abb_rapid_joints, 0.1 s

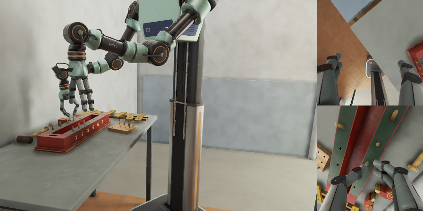R joints 11 26 68 30 -90 15, 420 -421 880, -14 9 -99, 89 -41 -17, 13, tips 0 -15 145, 12 15 147, -12 15 146. L joints 38 -10 67 -8 -105 94, 599 156 1055, 0 0 -100, 0 -100 0, 126, tips 0 75 145, 12 -74 147, -12 -74 147. Torso joints 916. Base. Camera 923 969 1222, -63 -75 -20, -77 64 2
T_ROB_R: MoveAbsJ [10.8,26.0,67.5,29.7,-89.6,14.8], vmax, fine, tool0;
T_ROB_R: g_MoveTo 12.9;
T_ROB_R: Set_thumb [0.0,-15.1,145.2];
T_ROB_R: Set_index [11.5,15.3,146.7];
T_ROB_R: Set_middle [-11.5,14.6,146.4];
T_ROB_L: MoveAbsJ [38.0,-10.1,67.0,-8.3,-105.3,94.1], vmax, fine, tool0;
T_ROB_L: g_MoveTo 126.1;
T_ROB_L: Set_thumb [0.0,75.1,145.4];
T_ROB_L: Set_index [11.5,-74.1,146.5];
T_ROB_L: Set_middle [-11.5,-74.1,146.5];
Set_torso [916.5];
Set_base [0.0,0.0,0.0];

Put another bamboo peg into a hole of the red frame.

T_ROB_R: MoveAbsJ [10.5,25.6,66.0,29.1,-87.7,14.4], vmax, fine, tool0;
T_ROB_R: g_MoveTo 17.9;
T_ROB_R: Set_thumb [0.0,-20.1,148.2];
T_ROB_R: Set_index [11.5,15.2,146.8];
T_ROB_R: Set_middle [-11.5,14.0,146.4];
T_ROB_L: MoveAbsJ [38.3,-10.2,66.5,-8.4,-105.2,94.2], vmax, fine, tool0;
Set_torso [915.6];
Set_base [0.2,0.0,0.0];
